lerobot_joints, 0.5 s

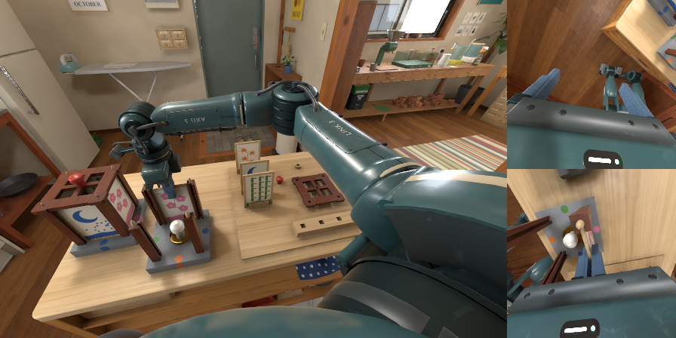R joints 93 20 -96 81 -86 87 -6, 511 -68 153, 0 -1 -100, 92 -39 0, 4. L joints -4 116 23 109 120 -97 27, 352 385 342, 0 0 -100, 0 -100 0, 110. Torso joints 390. Base. Head -35 40. Camera 99 -49 528, 63 -44 -64, -57 -82 0
{"right_j1.pos": 93.4, "right_j2.pos": 20.2, "right_j3.pos": -95.8, "right_j4.pos": 81.3, "right_j5.pos": -86.4, "right_j6.pos": 86.6, "right_j7.pos": -6.1, "right_grip.pos": 3, "left_j1.pos": -4.5, "left_j2.pos": 115.9, "left_j3.pos": 22.6, "left_j4.pos": 109.1, "left_j5.pos": 120.2, "left_j6.pos": -96.6, "left_j7.pos": 27.2, "left_grip.pos": 100, "t1.pos": 390.3, "forward.pos": 0.0, "left.pos": 0.0, "turn_left.pos": 0.0, "pan.pos": -34.9, "tilt.pos": 39.9}

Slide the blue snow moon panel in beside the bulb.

{"right_j1.pos": 94.0, "right_j2.pos": 20.2, "right_j3.pos": -95.5, "right_j4.pos": 81.3, "right_j5.pos": -86.0, "right_j6.pos": 87.2, "right_j7.pos": -6.1, "right_grip.pos": 14, "left_j1.pos": -4.5, "left_j2.pos": 115.8, "left_j3.pos": 22.6, "left_j4.pos": 109.1, "left_j5.pos": 120.2, "left_j6.pos": -96.6, "left_j7.pos": 27.2, "left_grip.pos": 100, "t1.pos": 390.3, "forward.pos": -0.2, "left.pos": -0.2, "turn_left.pos": 0.0, "pan.pos": -34.9, "tilt.pos": 39.9}
